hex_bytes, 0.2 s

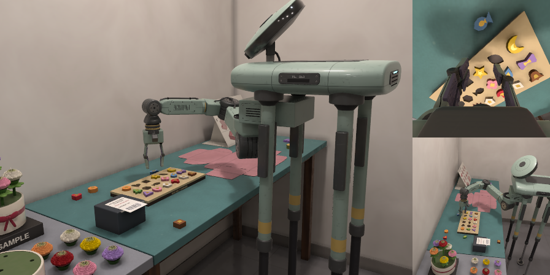R -236 452 1557, 0 100 0, 97 0 24, 51. Base. Camera 1331, 0 22 98, 100 2 0

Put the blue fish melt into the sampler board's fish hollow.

A2283B81C8037FA4AA912800800800
